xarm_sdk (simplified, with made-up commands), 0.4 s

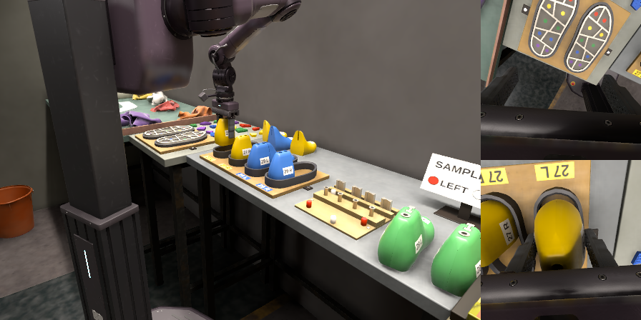R 435 5 97, 1 0 -100, 34 94 0, 60. L 483 358 329, 0 0 -100, 0 -100 0, 110. Base. Camera -516 -690 430, 78 52 -35, 55 -83 0
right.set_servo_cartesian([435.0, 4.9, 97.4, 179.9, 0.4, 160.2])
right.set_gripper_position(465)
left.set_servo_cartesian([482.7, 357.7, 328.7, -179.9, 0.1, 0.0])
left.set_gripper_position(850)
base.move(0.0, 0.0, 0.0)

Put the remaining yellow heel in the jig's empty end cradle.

right.set_servo_cartesian([434.1, 4.7, 93.1, 179.9, 0.4, 160.0])
right.set_gripper_position(388)
left.set_servo_cartesian([482.0, 358.7, 328.7, -180.0, 0.1, 0.0])
base.move(0.1, 0.1, 0.0)
